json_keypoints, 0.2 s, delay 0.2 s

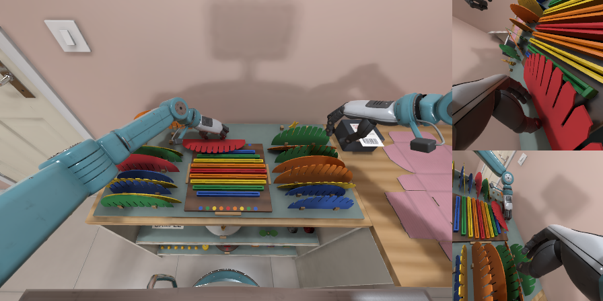R 466 -297 217, 11 9 -99, 76 63 14, 19, tips 15 30 125, 21 64 125, 4 64 125. L 629 49 33, 35 -2 -94, -5 100 -4, 46, tips 15 -16 124, 21 -77 125, 4 -78 125. Base. Head 0 52. Camera 137 0 575, 62 0 -79, 0 -100 0
{"right": {"points": [453.0, -307.2, 335.8, 450.6, -309.0, 214.2, 480.8, -284.2, 219.6], "thumb": [15.3, 29.6, 124.7], "index": [21.3, 63.9, 125.2], "middle": [4.5, 64.2, 125.0]}, "left": {"points": [586.9, 50.8, 145.8, 627.0, 81.6, 32.1, 630.3, 15.5, 34.6], "thumb": [14.9, -16.3, 124.4], "index": [20.7, -77.4, 125.2], "middle": [3.6, -77.7, 124.9]}, "base": [0.0, 0.0, 0.000], "head": [-0.001, 0.908]}

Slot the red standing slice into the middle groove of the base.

{"right": {"points": [440.1, -255.9, 381.5, 452.8, -252.1, 261.2, 477.4, -235.7, 268.2], "thumb": [15.4, 38.5, 122.7], "index": [21.2, 60.0, 124.4], "middle": [4.4, 62.3, 124.6]}, "left": {"points": [586.6, 50.8, 145.0, 626.6, 81.4, 31.2, 629.7, 16.1, 33.6], "thumb": [15.2, -16.9, 124.4], "index": [21.2, -76.6, 125.3], "middle": [3.7, -77.8, 124.9]}, "head": [-0.003, 0.907]}
